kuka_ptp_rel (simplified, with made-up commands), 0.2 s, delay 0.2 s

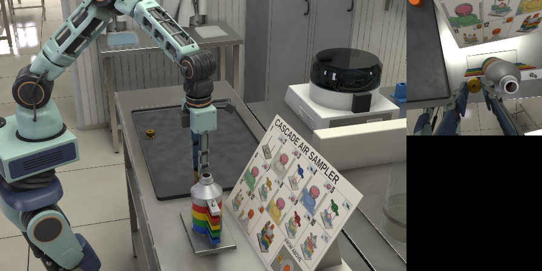R joints 28 41 -50 89 34 67 108, 287 -468 172, 1 1 -100, -23 -97 -1, 29. Torso joints 414. Base. Camera -413 -1474 910, 51 72 -47, 81 -58 -1

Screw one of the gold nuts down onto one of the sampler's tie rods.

PTP_REL {A1 -1.32, A2 1.35, A3 -3.03, A4 0.14, A5 2.76, A6 1.33, A7 14.47}
GRIP(44.1)
